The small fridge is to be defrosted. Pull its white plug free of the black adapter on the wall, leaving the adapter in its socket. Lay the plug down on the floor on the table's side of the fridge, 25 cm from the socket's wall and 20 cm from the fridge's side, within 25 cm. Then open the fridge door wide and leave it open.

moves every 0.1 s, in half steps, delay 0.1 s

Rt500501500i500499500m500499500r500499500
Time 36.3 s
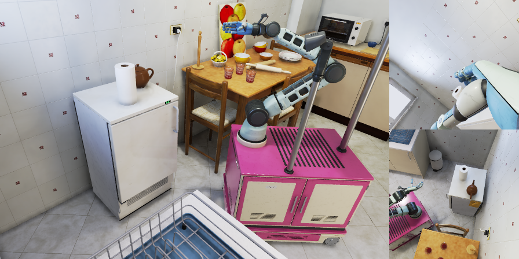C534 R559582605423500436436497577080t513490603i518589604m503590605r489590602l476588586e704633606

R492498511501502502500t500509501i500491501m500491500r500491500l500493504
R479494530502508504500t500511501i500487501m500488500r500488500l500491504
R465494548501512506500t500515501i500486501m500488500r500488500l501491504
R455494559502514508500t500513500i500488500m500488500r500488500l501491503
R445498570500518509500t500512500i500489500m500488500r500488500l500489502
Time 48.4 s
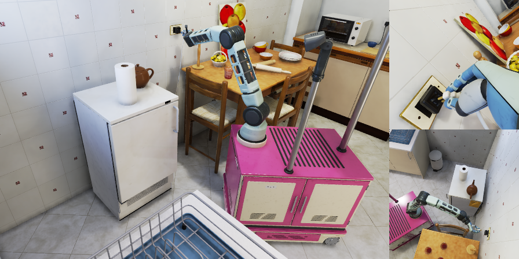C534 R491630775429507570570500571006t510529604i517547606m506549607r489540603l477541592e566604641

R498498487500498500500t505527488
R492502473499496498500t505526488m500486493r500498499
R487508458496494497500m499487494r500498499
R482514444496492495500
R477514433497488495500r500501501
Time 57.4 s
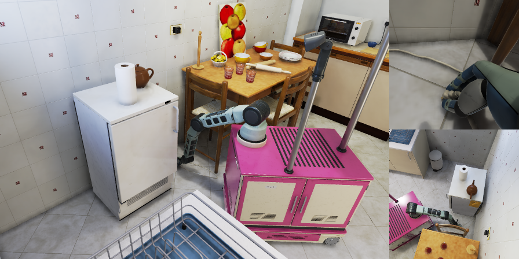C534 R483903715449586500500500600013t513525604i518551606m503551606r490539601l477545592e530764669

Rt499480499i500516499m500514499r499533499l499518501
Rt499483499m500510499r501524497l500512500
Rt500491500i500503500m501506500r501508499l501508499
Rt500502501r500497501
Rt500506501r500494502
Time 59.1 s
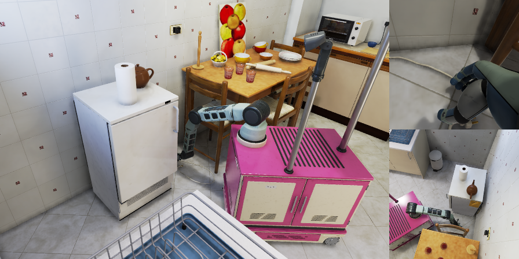C534 R484891715454588496498503600046t512510604i518569605m504569605r490569602l477570592e525751673

R498388505486472476500
R500380504487468473500
R500376504489464472500
R502376504490462474500
R504374500493460475500
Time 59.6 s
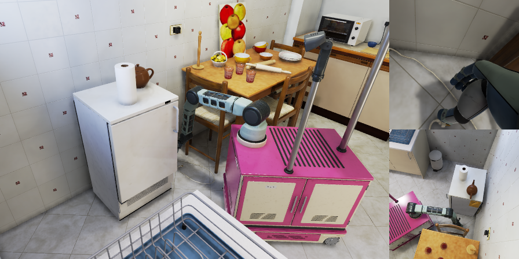C534 R485860716479595477473517595046t512510604i518569605m504569605r490569602l477570592e520715680

R507376497494460474500
R510376493495458476500
R514376487495458476500
R518378483497456475500
R520378477499456474500
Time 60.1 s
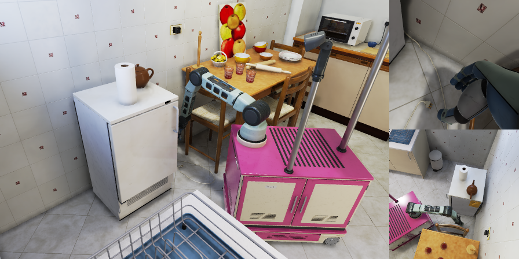C534 R489827713512595471446531578046t512510604i518569605m504569605r490569602l477570592e524681681

R526382475499456474500
R529386468499456474500
R534388464499454474500
R537392461499454474500
R542394458496456473500
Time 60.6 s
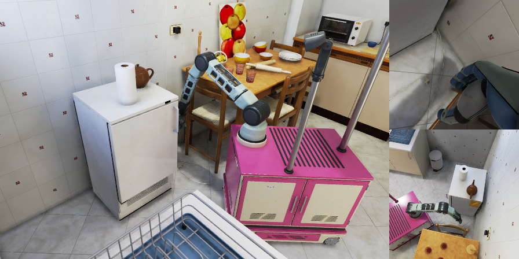C534 R498796705544588482428547551046t512510604i518569605m504569605r490569602l477570592e532651674

R544394453496454473500
R546396452498454472500
R545396450498454472500e548424462
R547396449497454475500
R548396451495454476500
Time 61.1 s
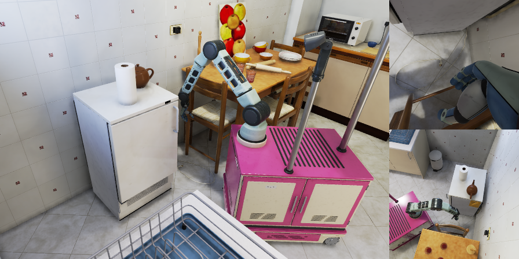C534 R511768693568574504427566518046t512510604i518569605m504569605r490569602l477570592e544629664

R548398451495454476500
R549398450495454476500
R549398448496456478500
R549396450496456478500
R549398450495456480500
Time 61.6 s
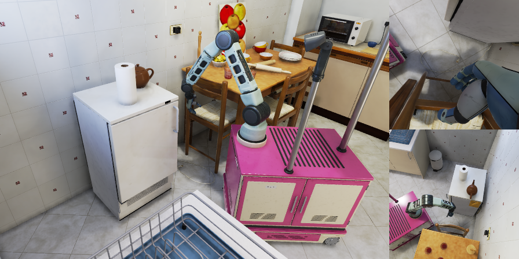C534 R524740680574559533442580486046t512510604i518569605m504569605r490569602l477570592e560610650

R549400448495458480500
R546398443496456482500
R540400439495454485500
R528408434494452487500
R515418429494452487500
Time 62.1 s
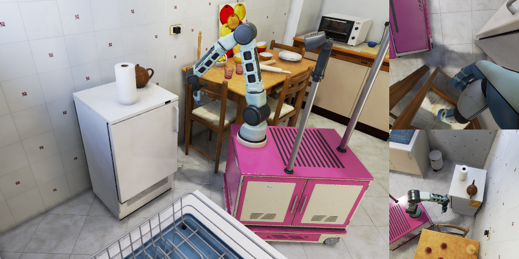C534 R536713666562550561467587462046t512510604i518569605m504569605r490569602l477570592e582595630

R503432426496452486500
R492442422496450486500
R481452423493450486500
R474462426493452486500
R468472427492454484500
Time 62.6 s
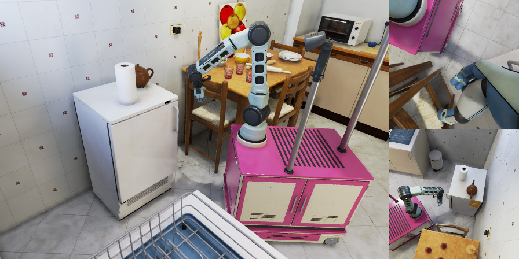C534 R533697646533548581500586449046t512510604i518569605m504569605r490569602l477570592e596590613

R463480427492454479500
R454484426492454477500
R451488428492456477500
R446490424492456477500
R445490422489458476500e435516522
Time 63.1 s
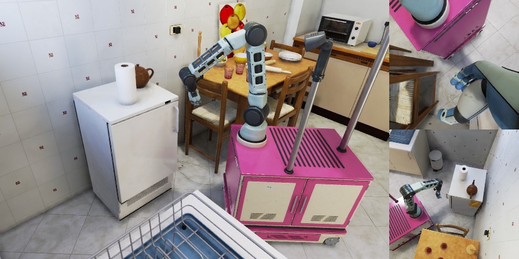C534 R519693626506551586539578451046t512510604i518569605m504569605r490569602l477570592e590591613

R443490421486458476500
R438492421486458476500
R435504433486464476500
R434520454485470474500
R442534481487482473500
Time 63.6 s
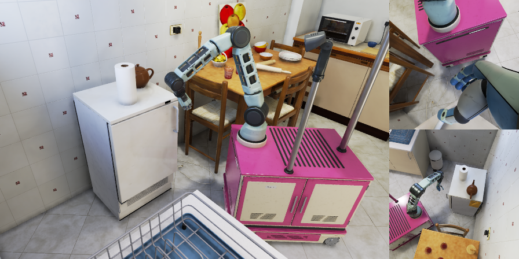C534 R501693606488563577572559463046t512510604i518569605m504569605r490569602l477570592e569597618

R454544506491492476500
R468540517495498485500
R476530516499502494500
R487516510501504497500
hold
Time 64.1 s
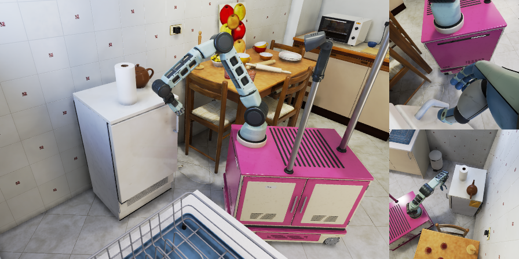C534 R491703607495569572582545464046t512510604i518569605m504569605r490569602l477570592e549608624

R502498499
hold
R502498499
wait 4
R502508508
R499518516
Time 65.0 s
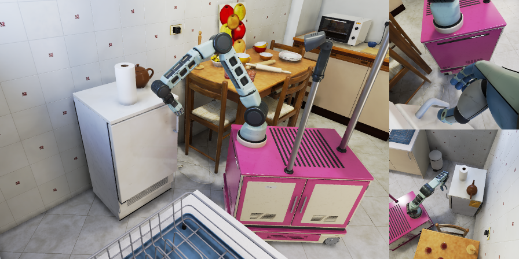C534 R491704607495569572582544463046t512510604i518569605m504569605r490569602l477570592e548609625

R495526522
R495530527
R497534530
R501536530
R506536526
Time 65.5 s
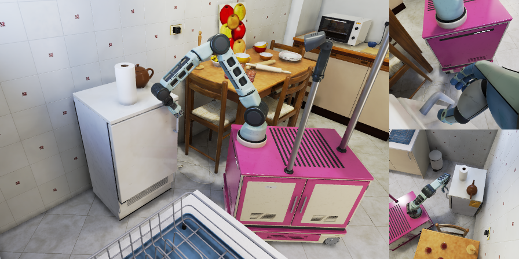C534 R489711614496569573582544463046t512510604i518569605m504569605r490569602l477570592e545612628

R510534522
R514530516
R515524513e496506515
R511518510
R508512507
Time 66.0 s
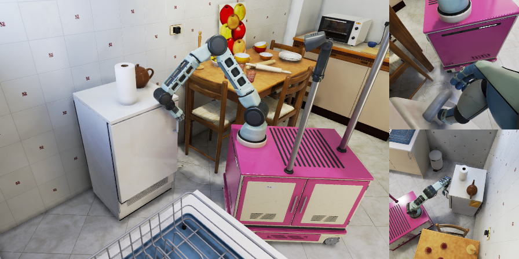C534 R492721620495569573582544463046t512510604i518569605m504569605r490569602l477570592e543614631

hold
hold
hold
Rt500505500i500495500m500495500r500495500l500496500
hold
Rt500505500i500495500m500495500r500495500
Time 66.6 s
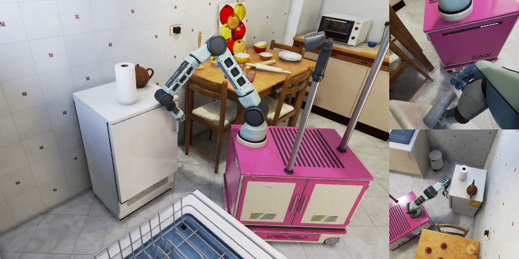C534 R493722621495569573582544463045t512511604i518568605m504568605r490569602l477570592e543615632

Rt500504500i500495500m500495500r500495500l500496500
Rt500504500i500495500m500495500r500495500
Ri500495500m500495500r500495500l500496500
Rt500504500i500495500m500495500r500496500l500496500
Rt500504500i500495500m500495500r500496500l500496500
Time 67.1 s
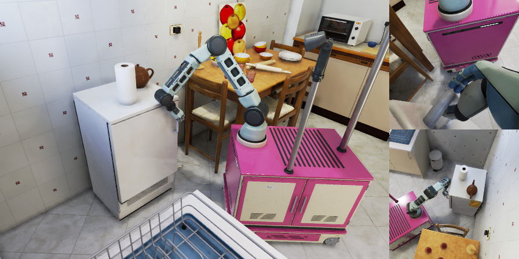C534 R493722621495569573582544463030t513517604i518560605m504560605r490560602l477563592e543614632

Rt500504500i500495500m500495500r500496500l500496500
Rt500504500i500495500m500495500r500496500l500496500
Rt500504500i500495500m500495500r500496500l500496500
Rt500499500i500495500m499495500r500496500l500495500
Ri500495500m499499500r500496500l500495500
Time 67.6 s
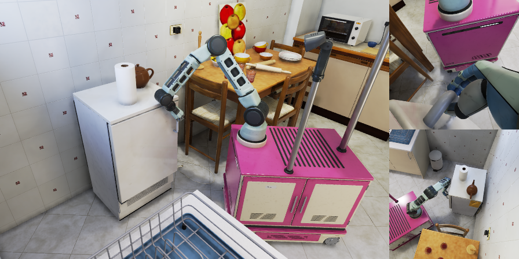C534 R493722621495569573582544463018t513522604i518552605m504552606r490554602l477557592e543615632

Ri500495500r500496500l500495500
Ri500495500m500500499r500496500l500494500
Ri500494500r500496500l500494500
Rt500503500i500497500m500498500r499500500l500494500
Rt501510498i499497498m500497499r500498499
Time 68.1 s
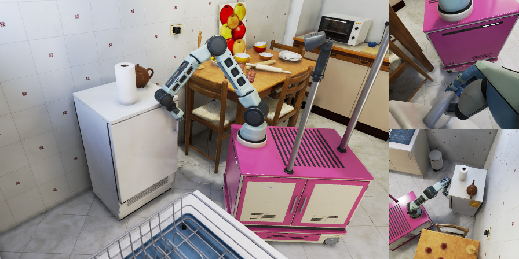C534 R493722620495569572582544463016t512520604i518545606m503552605r490550602l477549592e543614632

hold
Rt501511498i500497499m501495499l500497500
Rt501511498m501495499r500498499
Rt501511497i500497499m500494498
Rt502512497
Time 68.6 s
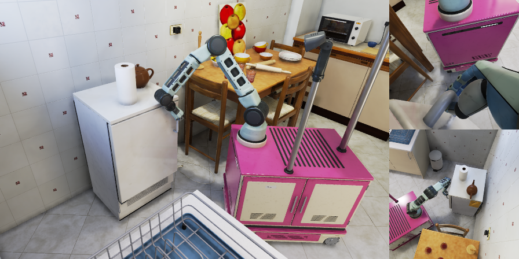C534 R493722621496569572582544463010t512524604i518541604m504551606r489551602l477544592e543615632

Rt502513497i500498499
Rt502514496i500498499
Rt502515496m501493498
Rt503516495i499497498m501493497
Rt503517495
Rt503518494i500497498m500492496
Rt503519494m500492497r501497499
R505500497501500502500t503520493i500496498
R508500494501502502500t503521493m500491497
R509498491
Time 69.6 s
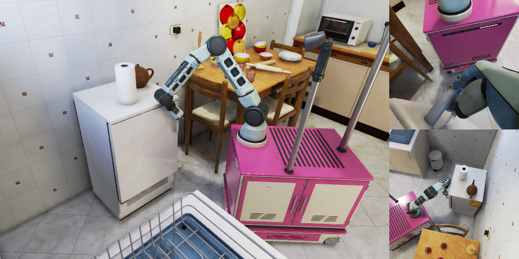C534 R493722620496569572582543462006t511526603i517537602m504551606r489551602l477543592e543615632

R511498486501502502500t504523491i499495498m500491496
R517498481501504502500
R521498475500506500500t504526490i500494497m500491496r500497499
R523498469500508500500t505527489
R523498465501510502500t505527489i500493496m500490496
